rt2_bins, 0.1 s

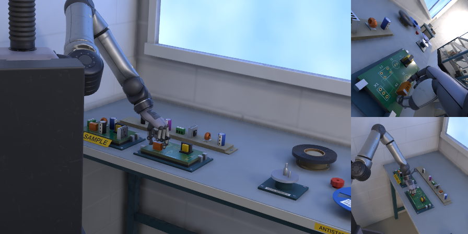R 215 -440 44, 1 0 -100, -80 -60 -1, 23, tips 13 14 104, 12 64 105, 6 36 59, -9 35 51. Base. Camera -1438 174 715, 88 -36 -31, -36 -93 6

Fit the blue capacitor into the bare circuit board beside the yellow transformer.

0 128 124 136 128 128 128 182 128 128 128 128 128 128 128 128 129 128 128 128 128 128 128
